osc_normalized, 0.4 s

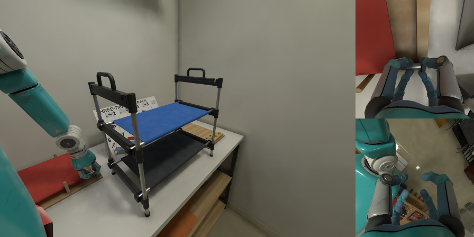R -81 -306 771, -1 -19 -98, -100 0 1, 40, tips 0 -27 123, 27 0 123, 0 27 123, -27 0 123. L 212 662 40, 14 14 -98, 70 68 20, 20, tips 0 21 121, 13 0 121, 0 -12 121, -20 0 122. Base. Head 43 23. Camera 143 63 498, 67 63 -39, 68 -73 0

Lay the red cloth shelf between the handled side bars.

[0.000, 0.000, 0.000, 0.000, 0.000, 0.000, 0.36, 0.000, 0.000, 0.000, 0.000, 0.000, 0.000, 0.000, 0.000, 0.000, 0.000, 0.000, 0.000, -0.003, 0.003, 0.096, 0.002, 0.015, 0.002, 0.92, 0.000, 0.000, 0.000, 0.000, 0.000, 0.000, 0.000, 0.000, 0.000, 0.000, 0.000, 0.000, 0.000, 0.000, 0.000, 0.000, 0.000]
